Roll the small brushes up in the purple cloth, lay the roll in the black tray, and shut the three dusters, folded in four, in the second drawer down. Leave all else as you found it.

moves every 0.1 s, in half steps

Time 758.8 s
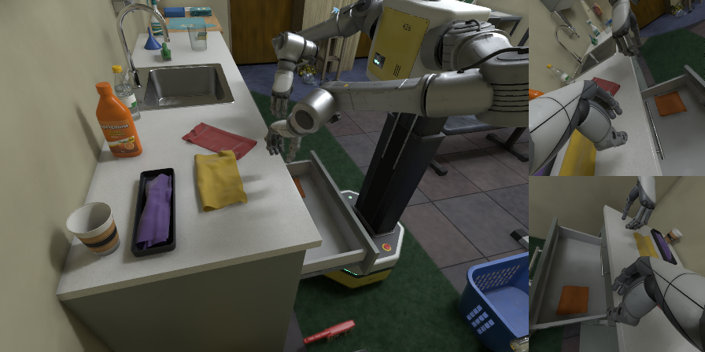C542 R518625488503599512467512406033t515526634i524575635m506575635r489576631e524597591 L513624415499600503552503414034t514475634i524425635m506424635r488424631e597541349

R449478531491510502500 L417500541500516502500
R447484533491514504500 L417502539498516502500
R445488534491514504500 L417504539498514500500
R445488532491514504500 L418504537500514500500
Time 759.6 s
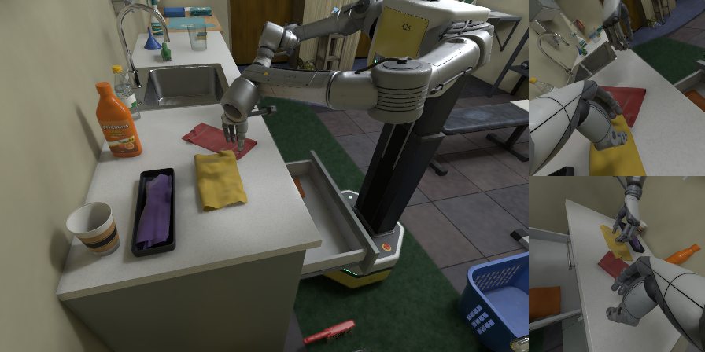C542 R494619501500600499450499414033t515526634i524575635m506575635r489576631e530591605 L477625431500600502530502405034t514475634i524425635m506424635r488424631e562554372

R458490527493512505500 L433504530500512502500e438518578
R470494519495510503500 L453504520500508502500e453514562
R486498508 L478502508498504502500e472510537
R498500502 L496502501e489506516
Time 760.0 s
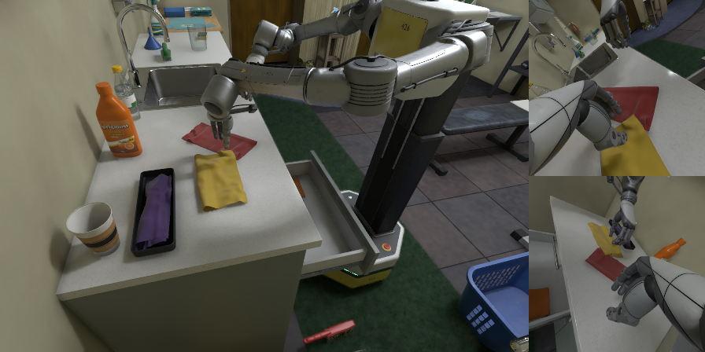C542 R488618504498600496445495417033t515526634i524575635m506575635r489576631e532590609 L468626435501600501525501403034t514475634i524425635m506424635r488424631e553557384

R502498498500500502500 L502498498500500502500e497498506
hold
R504502499
hold
hold
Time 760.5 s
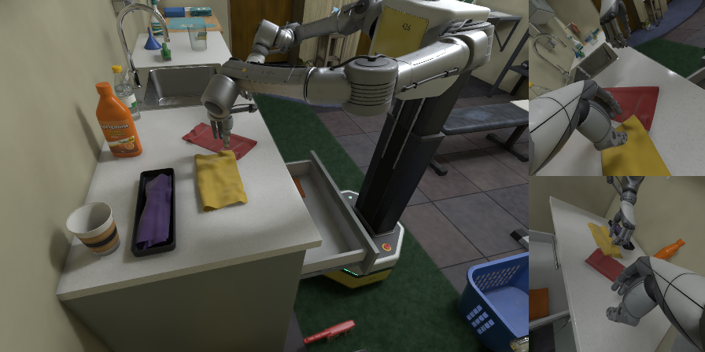C542 R488618504497600496445495417033t515526634i524575635m506575635r489576631e533590609 L468625435500600502525502403034t514475634i524425635m506424635r488424631e553557384

R503500496 L503500496
L505500495
hold
L504500499
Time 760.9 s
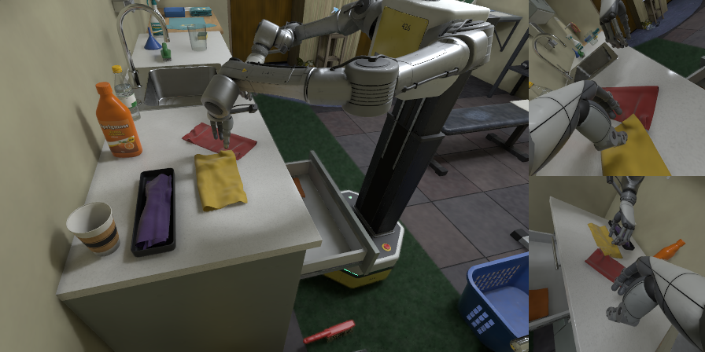C542 R488618504497600496445495417033t515526634i524575635m506575635r489576631e532590608 L468625434500600502525502403034t514475634i524425635m506424635r488424631e553557383

R502502498
hold
B502504500
B508515500
B516529500
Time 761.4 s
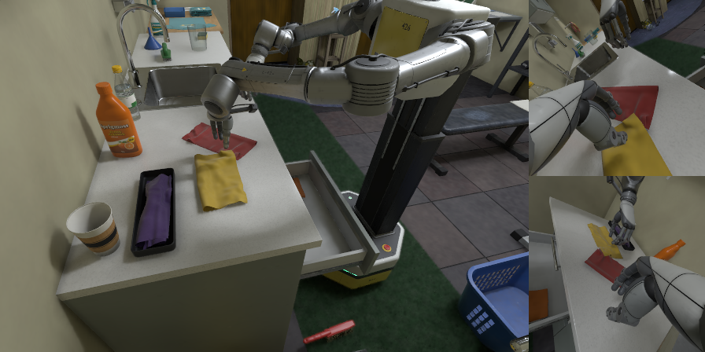C542 R488618502497600495445494417033t515526634i524575635m506575635r489576631e532590606 L468625433500600501525501403034t514475634i524425635m506424635r488424631e553557381

B521539500
B523543501
B520538501
B514526500
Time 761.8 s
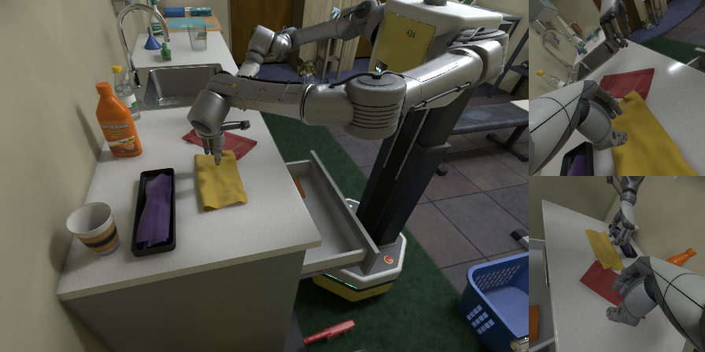C542 R483618481497600496445495416033t515526634i524575635m506575635r489576631e527590587 L463626411500600502526502403034t514475634i524425635m506424635r488424631e549557362

hold
hold
hold
hold
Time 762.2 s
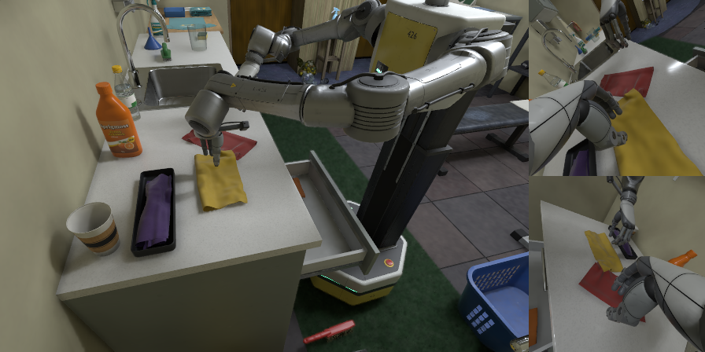C542 R483618481497600495445495417033t515526634i524575635m506575635r489576631e527590585 L463625412500600501525501403034t514475634i524425635m506424635r488424631e548556359

hold
hold
hold
hold
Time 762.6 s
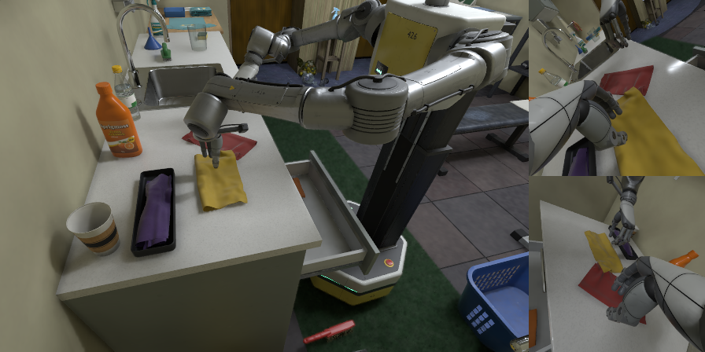C542 R483618479497600496445495416033t515526634i524575635m506575635r489576631e527590584 L463626410500600502525502403034t514475634i524425635m506424635r488424631e548557360

R504500503 L504510503
L502524502
L500540500
L498548500
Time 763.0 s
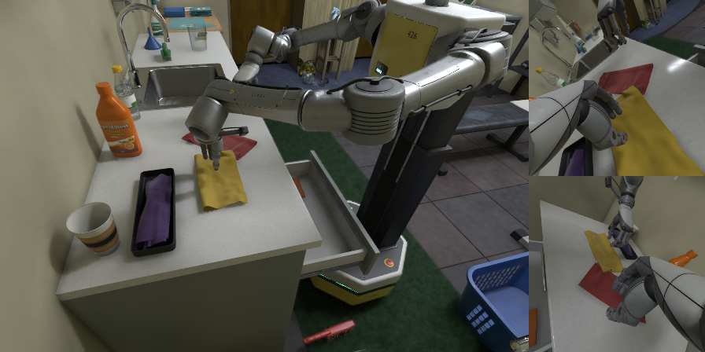C542 R483618480497600496445495416033t515526634i524575635m506575635r489576631e527590584 L463630411500600502525502403034t514475634i524425635m506424635r488424631e548560361

L500552500
L502550502
L502540502
L502530500e495512515
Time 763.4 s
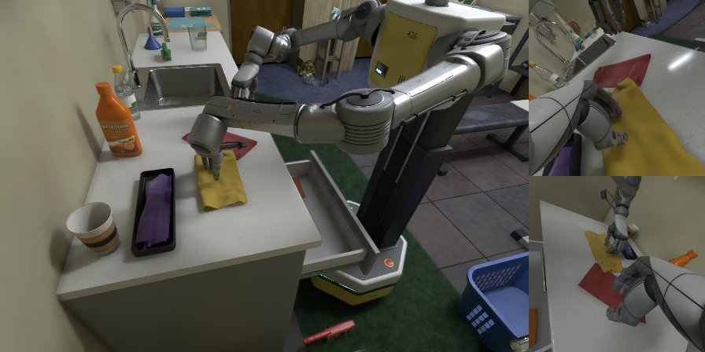C542 R483618480497600496445495416033t515526634i524575635m506575635r489576631e527590584 L462640411500600502525502403034t514475634i524425635m506424635r488424631e547566364

L502516498500500502500
L502506498
hold
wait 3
L504498499
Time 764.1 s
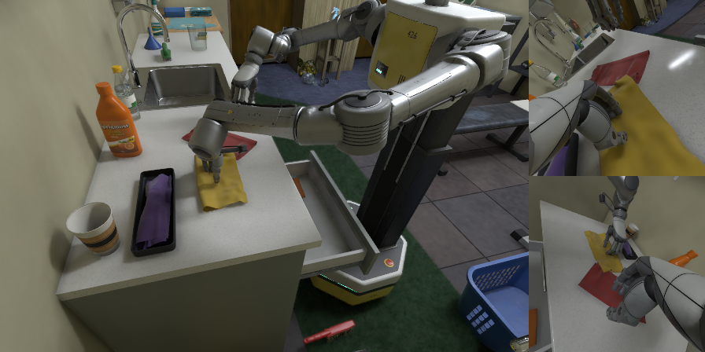C542 R483618480497600496445495416033t515526634i524575635m506575635r489576631e527590584 L462642411499600502525502403034t514475634i524425635m506424635r488424631e547567364

hold
hold
L502500498
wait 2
L504502499
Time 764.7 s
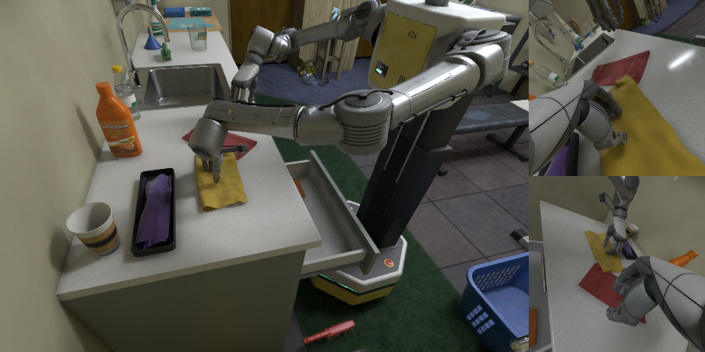C542 R483618480497600496445495416033t515526634i524575635m506575635r489576631e527590584 L462641411499600502525502403034t514475634i524425635m506424635r488424631e547567364

L504504499
hold
L502504500
L502506500
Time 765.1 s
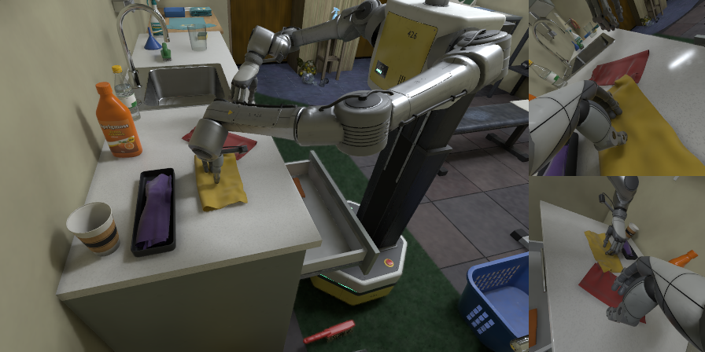C542 R483618480497600496445495416033t515526634i524575635m506575635r489576631e527590584 L462642411499600502525502403034t514475634i524425635m506424635r488424631e547567364

L504508501
L504506499
hold
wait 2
L502504498t500497500i500502500m500503500r500503500
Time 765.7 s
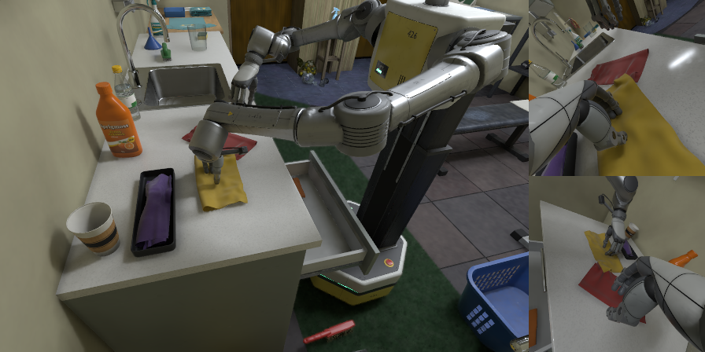C542 R483618480497600496445495416033t515526634i524575635m506575635r489576631e527590584 L462643411499600501525502403034t515474634i524425635m506424635r488424631e547568364

L502506500t500496500i500501500m500501500r500505500
Lt501489498i500505499m500503499
Lt502481495i499509498m500505498r500504500
L504508499t501482495i499510498
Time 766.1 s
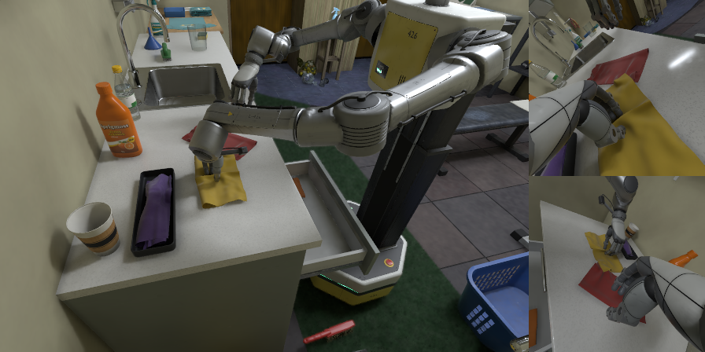C542 R483618480497600496445495416033t515526634i524575635m506575635r489576631e527590584 L462643411499600501525502403014t517460631i524432634m506429634r488429631e546568365

Lt500488497m500504500r500503500
Lt499498500i500503500r500503500
L502506498t498504502i501500501r500503500
Lt498506503i501499501r500503500
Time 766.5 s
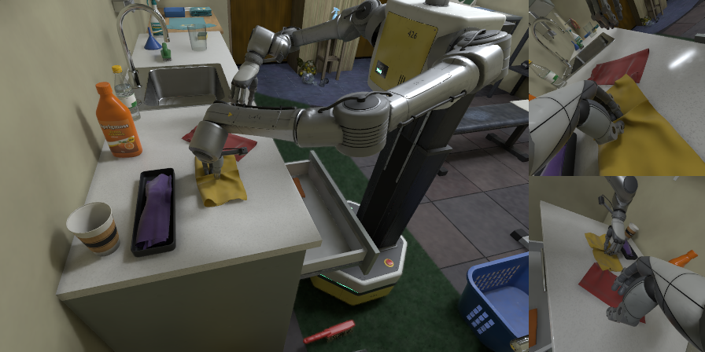C542 R483618480497600496445495416033t515526634i524575635m506575635r489576631e527590584 L462643411499600502525502403006t518457631i524436633m506432634r488433631e547568365

Lt498506502i501498501m500500501r500503500
Lt498505502
Lt498507502i500497501m500499501r500499500
Li500498502m500500502
Lt499504501i500497501m500499501r500501500
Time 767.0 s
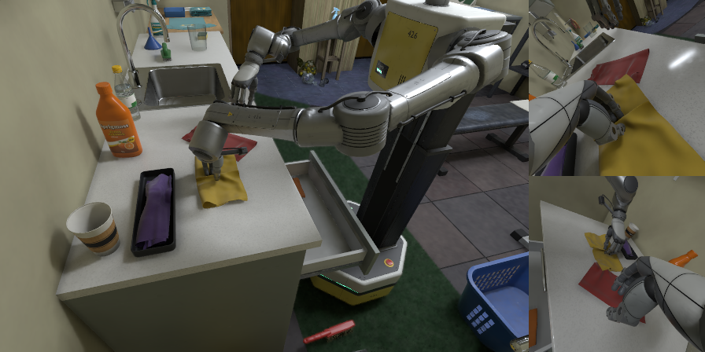C542 R483618480497600496445495416033t515526634i524575635m506575635r489576631e527590584 L462643411499600502525502403011t517460632i524435634m506433635r488434631e546568365

Lt500495499i500502500m500501500
L505508497t501486496i499506498m500503499r500503500
L504506499t501484495i499507498m500504499
Lt500489496i499506498m500504499
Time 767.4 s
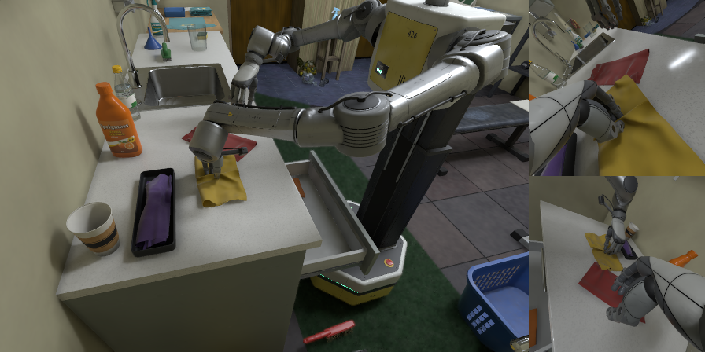C542 R483618480497600496445495416033t515526634i524575635m506575635r489576631e527590584 L462643411499600502525502403002t518454631i524438634m506435634r488437631e547568365

Lt500491497i500506498r500501500
Lt500490496m500503499
Lt500490496m500503499r500502500
Lt500490496i499507498
L504506499t500490496
Lt500490496
Lt500490496m500504499
Lt500489496
Lt500489496
L502498498t500489496r500501500
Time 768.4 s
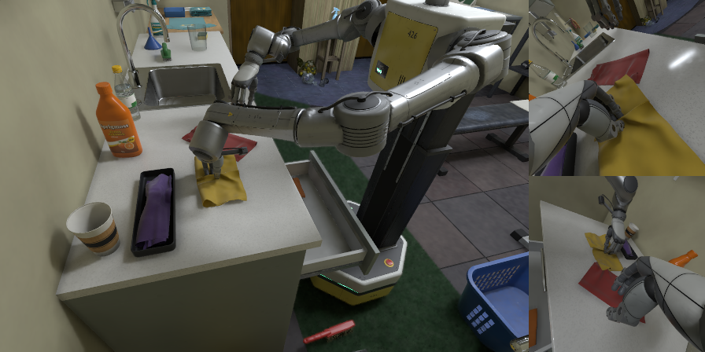C542 R483618480497600496445495416033t515526634i524575635m506575635r489576631e527590584 L462643411499600502525502403001t518454631i524438634m507436634r488438631e547568364

L502494498t500489496i499508498
L502486500t500489496
L502476502t500489496i499508497m500504499r500501500
L501466504t500488496i499508497
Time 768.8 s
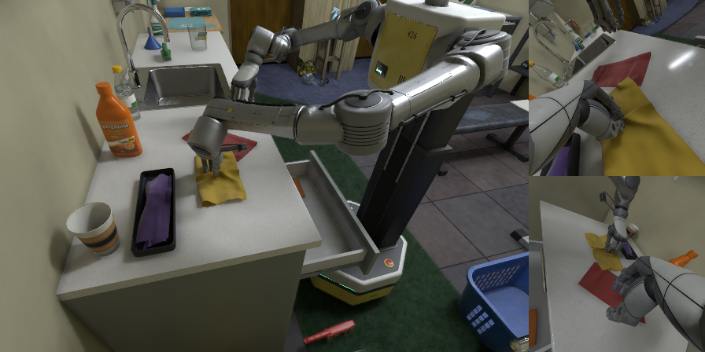C542 R483618480497600496445495416033t515526634i524575635m506575635r489576631e527590584 L462640411499600502525502403000t518454632i524438635m507437634r488440631e547567364

L501464506t501488495r500502500
L500466510t501488495i499509497m499505498
L500470512t501488495
L499470514t501488495
